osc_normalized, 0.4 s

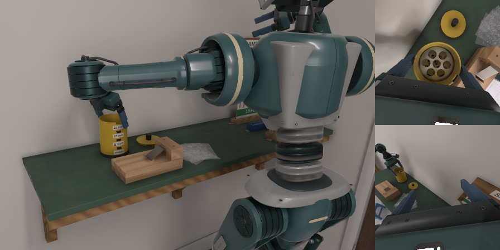R 420 -130 468, 65 64 -40, 76 -54 36, 110. L 453 420 125, 22 -31 -93, -82 -57 0, 108. Base. Camera -652 609 524, 86 -38 -35, -38 -92 5

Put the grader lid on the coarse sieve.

[0.000, 0.000, 0.000, 0.000, 0.000, 0.000, -1.00, -0.025, 0.033, 0.090, -0.007, 0.003, 0.000, -1.00, 0.000, 0.000, 0.000]
